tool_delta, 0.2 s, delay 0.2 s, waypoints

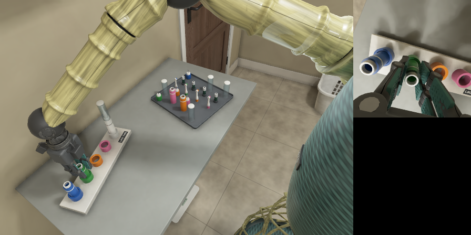R -372 639 393, 0 100 0, 28 0 96, 24. Base. Camera 724, -5 72 69, 100 7 0

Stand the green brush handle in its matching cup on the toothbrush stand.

R500500501501500500521 B500500500
